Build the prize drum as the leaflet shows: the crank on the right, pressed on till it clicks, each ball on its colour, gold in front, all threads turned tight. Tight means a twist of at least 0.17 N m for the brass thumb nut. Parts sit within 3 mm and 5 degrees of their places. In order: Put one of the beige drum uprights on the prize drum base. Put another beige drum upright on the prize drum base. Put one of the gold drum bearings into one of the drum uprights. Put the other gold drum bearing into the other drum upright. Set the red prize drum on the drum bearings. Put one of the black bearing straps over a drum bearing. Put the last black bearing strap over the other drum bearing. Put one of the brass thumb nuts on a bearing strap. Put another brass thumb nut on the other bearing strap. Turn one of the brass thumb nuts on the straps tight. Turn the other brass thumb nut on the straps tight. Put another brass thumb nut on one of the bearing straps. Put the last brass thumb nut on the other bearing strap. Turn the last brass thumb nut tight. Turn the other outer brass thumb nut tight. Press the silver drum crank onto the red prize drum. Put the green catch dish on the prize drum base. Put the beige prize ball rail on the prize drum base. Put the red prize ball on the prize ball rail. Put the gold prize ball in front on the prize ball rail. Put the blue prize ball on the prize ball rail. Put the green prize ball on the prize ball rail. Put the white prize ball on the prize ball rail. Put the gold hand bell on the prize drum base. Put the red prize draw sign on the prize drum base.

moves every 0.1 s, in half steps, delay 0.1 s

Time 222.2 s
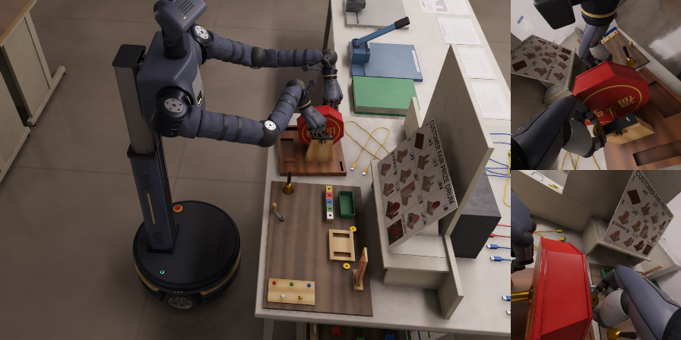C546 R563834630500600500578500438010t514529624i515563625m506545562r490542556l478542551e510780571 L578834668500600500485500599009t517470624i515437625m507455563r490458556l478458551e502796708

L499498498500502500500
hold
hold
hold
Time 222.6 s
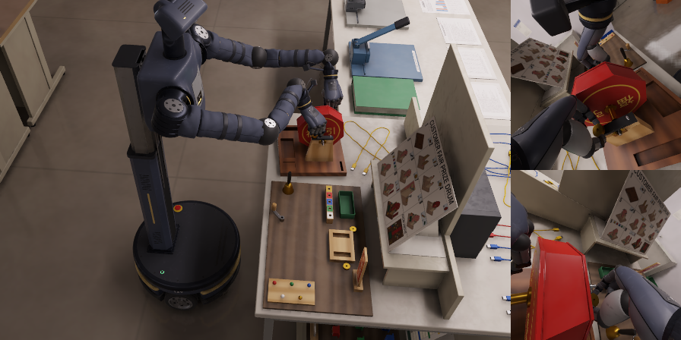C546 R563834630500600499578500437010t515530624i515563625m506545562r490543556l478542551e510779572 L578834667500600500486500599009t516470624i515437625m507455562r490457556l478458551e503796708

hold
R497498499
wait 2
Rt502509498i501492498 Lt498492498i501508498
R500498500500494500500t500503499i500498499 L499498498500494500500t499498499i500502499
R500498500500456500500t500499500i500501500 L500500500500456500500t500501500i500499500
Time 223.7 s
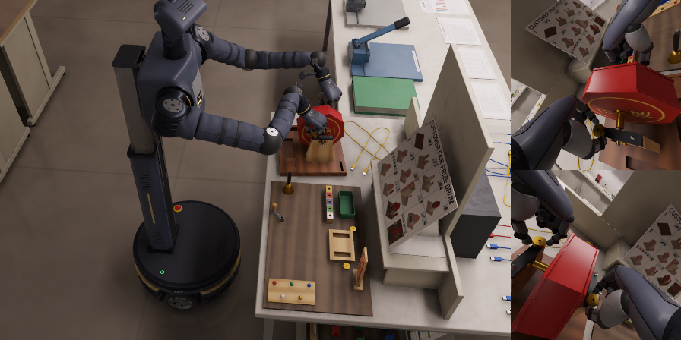C546 R563834630500600499600500495015t515526624i515567625m506545563r490543556l478542551e512777557 L578834667499600501430499571014t516473624i515434625m507455562r490457556l478458551e493802713

R498502501503392501500m500499505r500498504l501498503e497478429 L502502499500394500500t500501500i500498500m500501506r501503503l500502504
R500500500503402501500m500498507r500499503l501497504 L501502497499404498500t500501500r500502506l500501503
R502498499503420501500m500499507r500498506l501498505e501476474 L500500500502418499500t500501500m500500506r500501504l501502503
R502498499503430501500m500501504r500499504 L498500501503428501500m500500502r500500503l501501504
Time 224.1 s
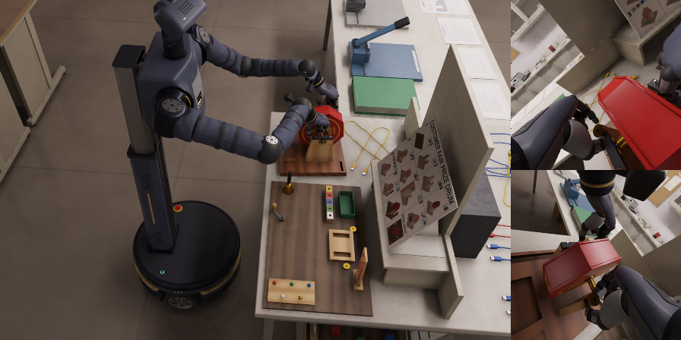C546 R563834630500600498576501565016t515525624i515569626m506544568r490542559l478540554e511773543 L579834667500600500400500505016t515474624i515431625m507456568r490460560l478460554e489809710

R500498500502430499500m500501503r500500504l500500502 L498502501501432502500m500500502r500500502l501501504
R500500500502432499500m500500502r500500502l500500502 L500502500501432502500m500500502r500500502l500499503
R500500500501432502500m500500502r500500502 L499502498503432501500r500500502l500500502
R498500501501436502500m500500502r500500502l500500502 L499502498503436501500m500500502r500500502
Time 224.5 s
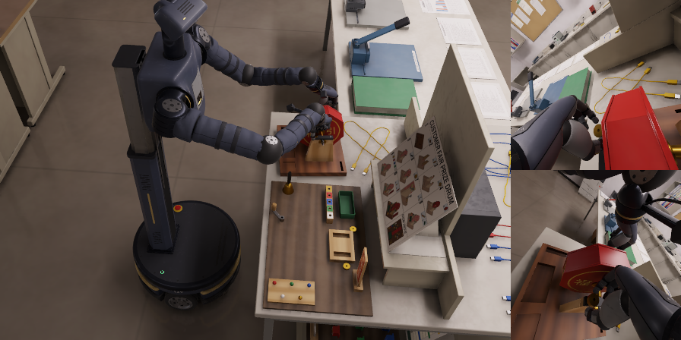C546 R563834630500600499534501594017t515525624i515569626m506544572r490541564l478539558e511773542 L579834668501600499411500454016t515475624i515431625m507456571r490460563l478461559e492813700

R499500503502460499500m500500502r500500502 L497502499501460502500m500500502r500500502
Rl501500501 Lm499500502r500500502
Rr500499501 Lm499500502
R497498499500500500500
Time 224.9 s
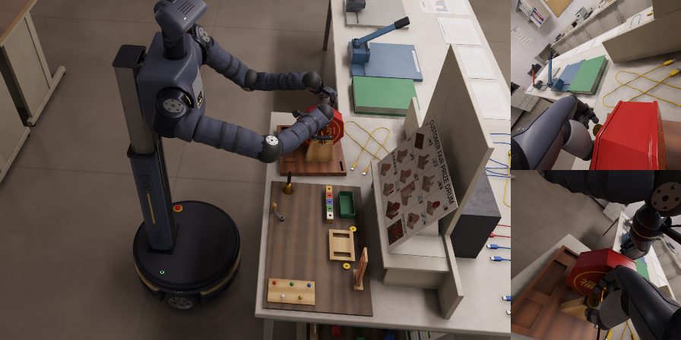C546 R563834630500600500510500599016t515525624i515569626m506544574r490541566l479539559e511776547 L579834668500600500425500434016t515475624i515431625m506456573r490460566l478461559e495814692

Rt500504500i500495500 L500500500501500502500t500497500i500504500m500500501
R503500501t500505500i500494500 Lt500496500
Rt500505500i500494500 Li500505500
R501500502t499500500i501494500 Lt500497500i500505500
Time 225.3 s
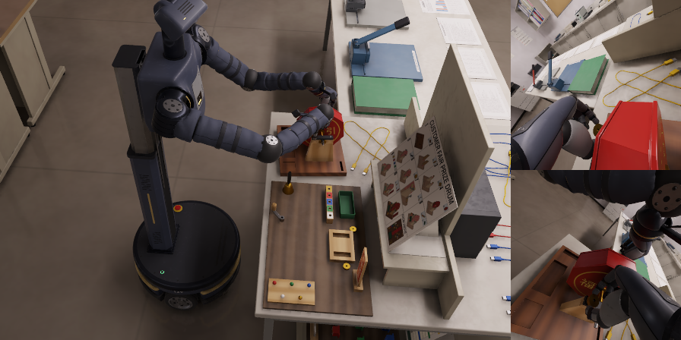C546 R563834630500600500510500599012t515528625i515564626m506544574r490540566l479539559e511776547 L579834668500600500425500434012t515472624i515434625m506457574r490460566l478461559e495813692

Rt500503499i500496499 L498500501500502500500t500502500i500505500
R500500500500502500500t500508498i501492498m500500499r500500498l500500499 Lt499500500i500501500
R500500500500506500500t501514496i501489496m500500497r500500497l500500497 L500502500500506500500t500494499i501506498m500500499r500500499l501500499
R502500499497530499500t501515496i502488496r500500497 L500500500500530500500t500489497i501510496m500500497r500500497l501500497
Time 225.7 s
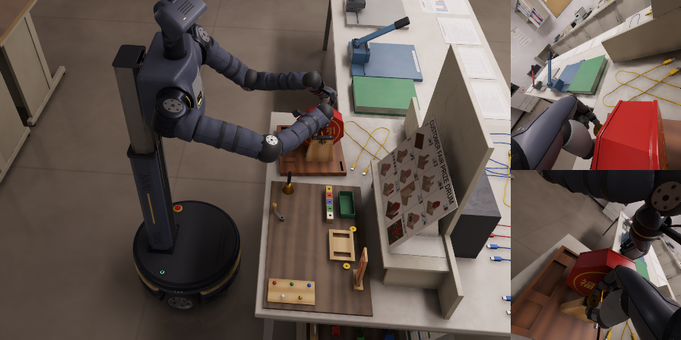C546 R563834630500600500512500599010t515528624i515562626m506544573r490540565l479539559e511776547 L578834668500600500424500435011t515473624i515436626m506457574r490460566l478461559e495813692

R501500497497556499500t502515496i502487496m500500497r500500497l501500497 L500500500500556500500t501487497i502512496
R501500497502568499500m500500497r500500497 L500500500500568500500m500500497r500500497
R499500498502568499500m500500497r500500497l501501498 L500498500500568500500i502512497m500500497r500500497l501499497
R499500498500568500500m500500497r500500497l500500498 L499498498498568501500m500500497
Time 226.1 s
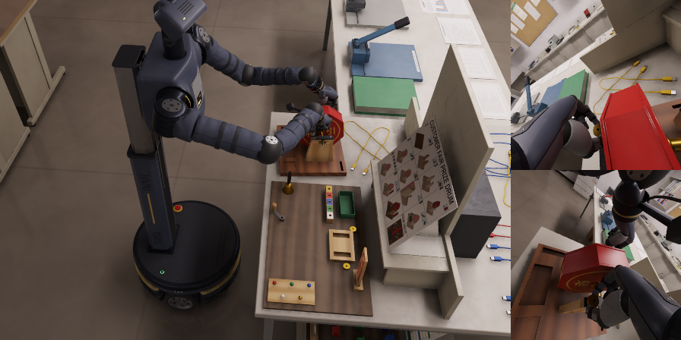C546 R563834630500600499550500586009t515529624i515562626m506544570r490540561l479539555e511772542 L578834668499600501404500471009t516471624i516437625m506456571r490460563l479461557e492813700

R499500498500572500500 L499500498498570501500m500500497r500500497
R499500498500578500500m500500497r500501497l500500498 L499500498497576499500m500500497r500500497l500500498
R500500500500582500500 L500498500498582501500
R500500500500588500500 L500498500498588501500m500500497r500499498l500500498
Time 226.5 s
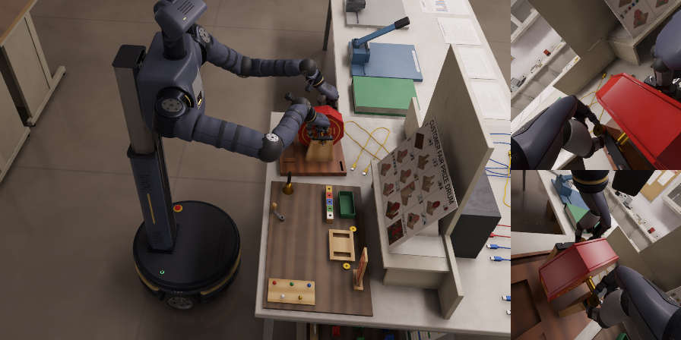C546 R563834630500600499588500547009t515529624i515562626m507544566r490540558l479540553e512771543 L578834667499600501404499526009t516470624i516437626m506456567r490460559l479460553e489809710

R498500501500594500500m500500497r500501499l500501499 L500500500498594501500
R498500501500594500500 L498498501497594499500
R499500498500594500500e500510585 L497498499497594499500m500499498r499499499l500499499
R499500498498596501500m500501499r499501499l500501499 L499498498498594501500
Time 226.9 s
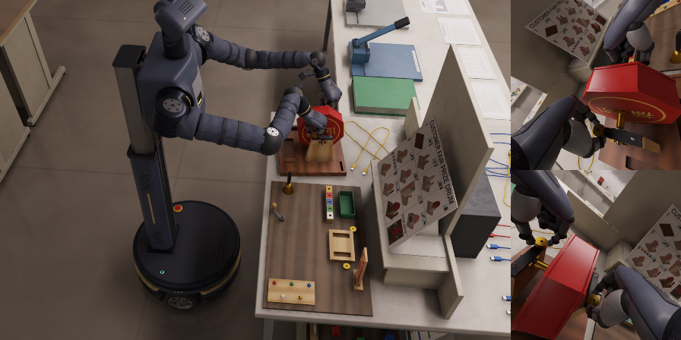C546 R563834630500600501598500479009t515529624i515562626m507544563r490541557l479541552e512776556 L578834668500600501443499582009t515470624i516437626m506456564r490459558l479460552e493802714

R497500499498580501500 L499498498498580501500
R496500500498542501500 L499498498498544501500r500499499l500499499
hold
hold
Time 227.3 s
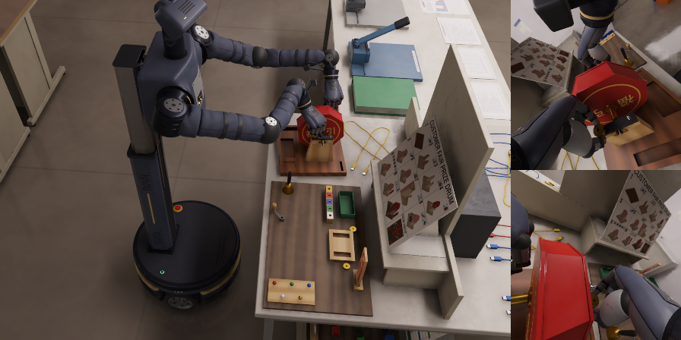C546 R563834630500600500578500438010t515529624i515562626m507545562r490542556l478542551e511777571 L579834667499600500486500599009t516471624i516437625m506455563r490458557l478459551e503795708

R497500499500500500500
hold
Rt500508498i501492497 Lt500493498i501507498r500499500
Rt500501500i500499500 Lt500499500i500501500r500499500
R497500499500484500500t500499500i500501500 L498498501502484499500t500501500i500499500r500501500
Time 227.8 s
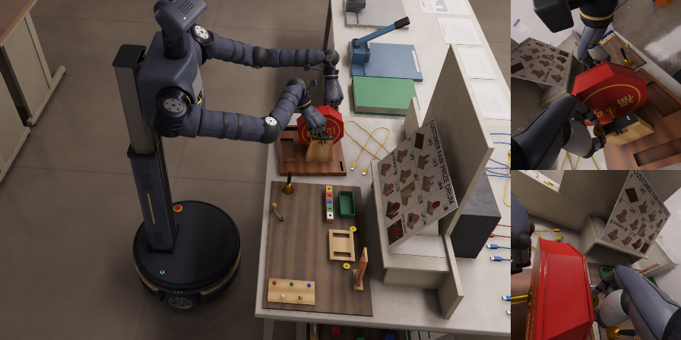C546 R563834630500600500578499438010t515529624i515563626m507545563r490542556l478542551e511777572 L578834667499600500486500599010t515471624i516437626m506455563r490458556l478459551e503795708

R500500500500442500500t500497500i500502500 L498498501502442499500t500502500i500497500r500501500
R500498500501408502500t500496500i500503500e510482407 L500500500502406499500t500503500i500496500
R497498499501394502500t500495500i500506500m500500502r500499501l500499501 L499500498500394500500t500503500e440552518
R497500499500392500500t500497500i500504500r500499502 L499500498499392498500t500502500i500498500e452556492
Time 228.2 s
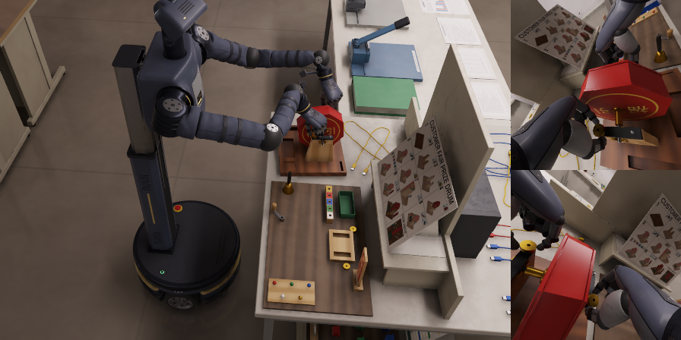C546 R563834630500600499598500482015t515526624i515566626m507545563r490542556l478542551e512776561 L578834668499600501440498580015t515474624i516433626m506455563r490458556l478459551e496800713

R500500500500392500500t499500500m500499506r500499506l501498505 L499500498502392499500i500498500m500501505r500500503l501502502
R500500500503394501500t500501500m500500506l501499504e496474437 L501500502502396499500m500501506r500501504l500502505
R500500500503408501500m499500506l501498504 L503500501499410498500m500500506r500501508l500501504
R502498499503426501500i500499499m499501503r500500502l501499503 L502502499500424500500m500500502l500501506
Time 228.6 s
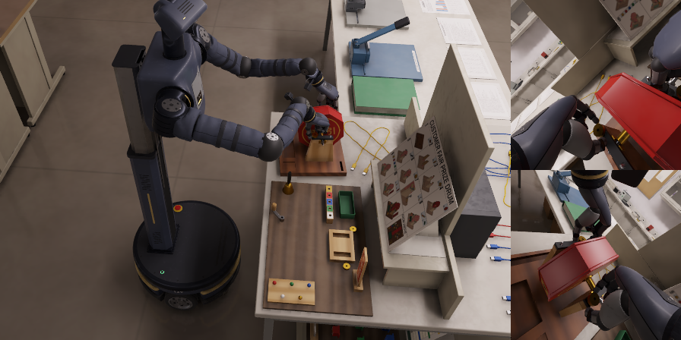C546 R563834630500600498581501558018t515524624i515570626m507545569r490541562l479540555e512771544 L578834668500600500401500514017t515475624i516431626m506456568r490459560l478461554e488810710

R503498501503434501500m500500502r500500502 L500502500503432501500m500500502
R503498501502434499500i500499500m500500502r500500502l500500502 L500500500503434501500m500500502r500500502l501500504
R500498500502434499500r500500502 L500500500503434501500
R498498501500434500500r500500502l500500501 L500502500503434501500m500500502r500500501
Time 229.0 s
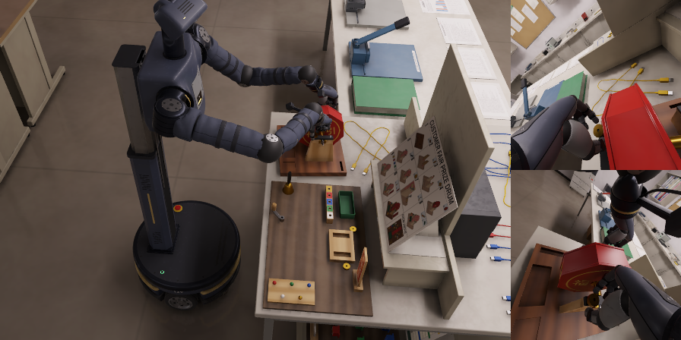C546 R563834630500600499542501591017t515525624i515569625m506545572r490541564l479539558e511770542 L579834668500600499407500462017t515475624i516431626m506456570r490460565l479461559e490814700

R498500501500440500500m500499501l500500501 L497502499503442501500m500500502
R498500501502466499500 L497500499503468501500m500500502
Rm500499501 L500500500501490502500m500500502
Rm500500501 Lm500500502
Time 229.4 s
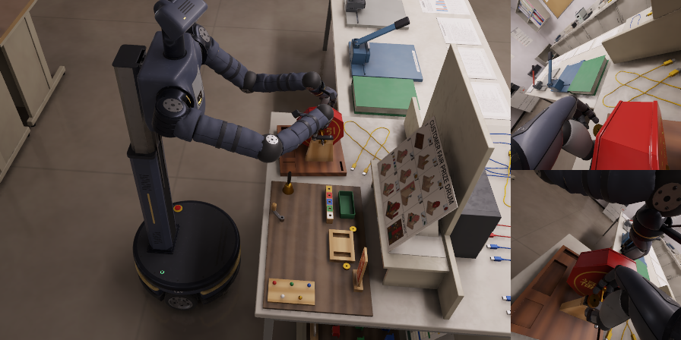C546 R563834630500600500510500600017t515525624i515569626m506544573r490541566l478539559e511775547 L579834668500600500425500434017t515475624i516431626m506456573r490460566l479461560e494815690

Rm500500501
Rt500505500i500494500 Lt500495500i500506500
R503500501
R503500501498500501500i500494500 L500500500501502502500t500495500i500506500
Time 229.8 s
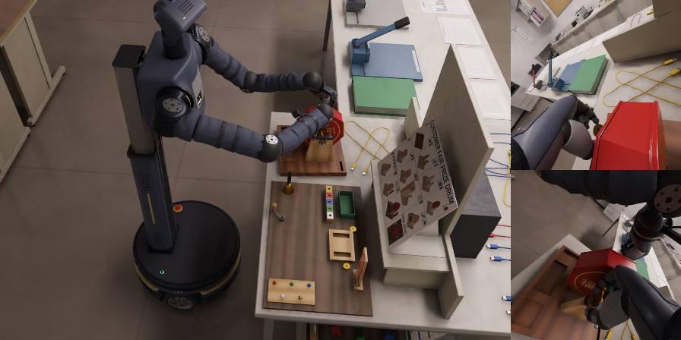C546 R563834630500600500510500599013t515527624i515566626m506544574r490541566l478539559e511775547 L579834668500600500425500434013t515473624i516433626m506456574r490460566l479461560e494814689

Rt500501500i500497499 L500500500t500501500i500505500
R501500502500502500500t500505499i501494498m500500499r500500499l501501499 Lt500495499i500507498
Rt500510497i501490497m500500497r500500497l501501498 Lt500490497i501511496m500500497r500500497l500500498
R500500500500510500500t500513497i501489497l501500497 L499500498500510500500t501485496i502514495
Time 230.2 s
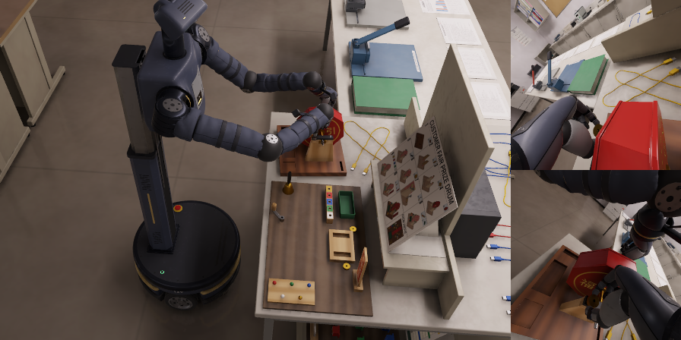C546 R563834630500600499511501599011t515527625i516563625m506544573r490541565l479539559e511775548 L579834668499600500424499434011t515473625i515437626m506456574r490460566l479461560e495814689

R501500497500534500500m500500497r500500497l501500497e502480476 L499500498500536500500i502513496m500500497r500500497l501500497
R501500497500558500500t501514497i502488497m500500497r500500497 L498500501500558500500m500500497r500500497
R501500497500566500500t501513496i502488496m500500497l500500498e498478471 L498500501499566498500m500500497r500500497l501500498
R500500500500568500500m500500497r500500497l500500498e497502486 L500500500497568499500t499488497m500500497r500500497l500500498
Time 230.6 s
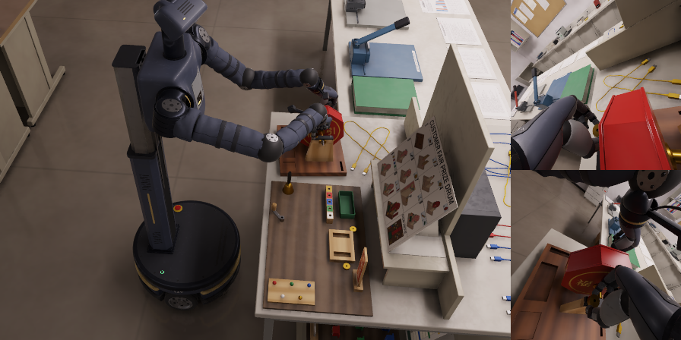C546 R563834630500600499540501592010t515529624i516563626m506544569r490540562l479539556e512771543 L579834668499600501408500460010t516471624i515437625m507456570r490460562l479461556e492815695

R502500499500570500500t501511497i501489497m500500497l500500498 L500500500498570501500
R502500499500576500500t501512497i501488497m500500497r500501497l500501498 L500500500500576500500m500500497r500500497l500500498
R502500499499582498500t501511497i501490497m500500497r500501497l500501498 L498500501498582501500
R500500500499588498500t502512497i502488496m500500497 L499498503498586501500m500500497r500499498l500499498
